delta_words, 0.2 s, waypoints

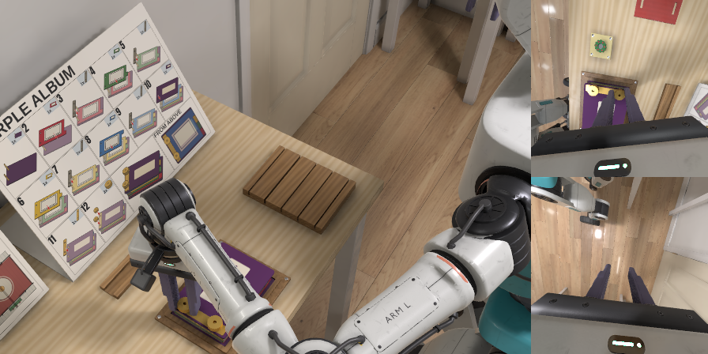R 442 927 1199, 0 100 0, -84 0 55, 42. L -129 1044 590, 1 100 -1, -97 1 26, 24. Base. Camera 1915, 0 77 63, 100 0 0

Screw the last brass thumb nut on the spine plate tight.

R right 0 L right 0 cw 35 close 10 B499500500
